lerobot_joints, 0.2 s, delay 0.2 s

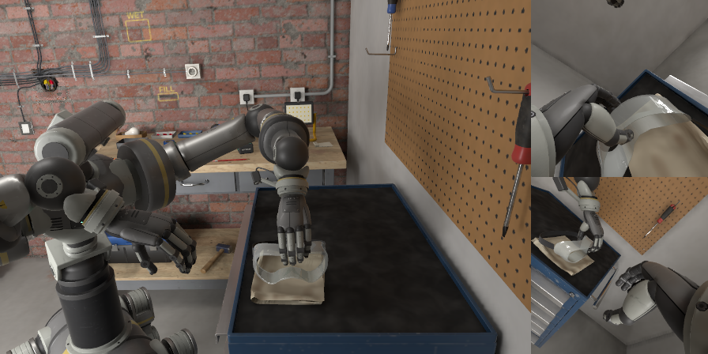R joints 136 39 -82 106 94 -58 24, 650 -3 175, 8 19 -98, 65 74 20, 45, tips 13 10 104, 18 68 105, 3 68 105, -11 69 102, -23 70 92. L joints -19 120 53 103 117 -51 -15, 667 239 90, 3 2 -100, -68 74 -1, 36, tips 12 -16 104, 18 -64 105, 3 -64 105, -11 -63 101, -23 -61 92. Torso joints 146. Camera 1143 -222 508, -71 61 -36, 67 74 -5
{"right_j1.pos": 135.7, "right_j2.pos": 39.3, "right_j3.pos": -82.0, "right_j4.pos": 105.6, "right_j5.pos": 93.6, "right_j6.pos": -57.7, "right_j7.pos": 24.2, "right_grip.pos": 56, "right_thumb_x.pos": 12.6, "right_thumb_y.pos": 10.1, "right_thumb_z.pos": 104.3, "right_index_x.pos": 17.9, "right_index_y.pos": 68.0, "right_index_z.pos": 105.4, "right_middle_x.pos": 3.3, "right_middle_y.pos": 68.1, "right_middle_z.pos": 105.1, "right_ring_x.pos": -10.6, "right_ring_y.pos": 68.6, "right_ring_z.pos": 102.1, "right_little_x.pos": -23.2, "right_little_y.pos": 70.1, "right_little_z.pos": 91.9, "left_j1.pos": -18.7, "left_j2.pos": 119.6, "left_j3.pos": 53.0, "left_j4.pos": 103.0, "left_j5.pos": 116.9, "left_j6.pos": -50.5, "left_j7.pos": -15.2, "left_grip.pos": 45, "left_thumb_x.pos": 12.3, "left_thumb_y.pos": -15.9, "left_thumb_z.pos": 104.2, "left_index_x.pos": 17.5, "left_index_y.pos": -64.3, "left_index_z.pos": 105.2, "left_middle_x.pos": 3.0, "left_middle_y.pos": -64.4, "left_middle_z.pos": 105.2, "left_ring_x.pos": -10.7, "left_ring_y.pos": -62.7, "left_ring_z.pos": 101.4, "left_little_x.pos": -22.6, "left_little_y.pos": -60.8, "left_little_z.pos": 91.8, "t1.pos": 145.9}

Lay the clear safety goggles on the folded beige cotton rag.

{"right_j1.pos": 135.6, "right_j2.pos": 39.3, "right_j3.pos": -82.0, "right_j4.pos": 105.6, "right_j5.pos": 93.6, "right_j6.pos": -57.7, "right_j7.pos": 24.2, "right_grip.pos": 57, "right_thumb_x.pos": 12.9, "right_thumb_y.pos": 10.6, "right_thumb_z.pos": 104.5, "right_index_x.pos": 17.8, "right_index_y.pos": 67.6, "right_index_z.pos": 105.4, "right_middle_x.pos": 3.3, "right_middle_y.pos": 67.6, "right_middle_z.pos": 105.0, "right_ring_x.pos": -10.6, "right_ring_y.pos": 68.1, "right_ring_z.pos": 102.2, "right_little_x.pos": -23.2, "right_little_y.pos": 70.3, "right_little_z.pos": 91.9, "left_j1.pos": -20.2, "left_j2.pos": 119.6, "left_j3.pos": 52.0, "left_j4.pos": 104.1, "left_j5.pos": 115.4, "left_j6.pos": -47.8, "left_j7.pos": -14.6, "left_grip.pos": 27, "left_thumb_x.pos": 12.3, "left_thumb_y.pos": -16.8, "left_thumb_z.pos": 104.2, "left_index_x.pos": 17.5, "left_index_y.pos": -63.8, "left_index_z.pos": 105.2, "left_middle_x.pos": 3.1, "left_middle_y.pos": -64.5, "left_middle_z.pos": 105.2, "left_ring_x.pos": -10.7, "left_ring_y.pos": -62.4, "left_ring_z.pos": 101.4, "left_little_x.pos": -22.7, "left_little_y.pos": -61.1, "left_little_z.pos": 91.8, "t1.pos": 146.0}
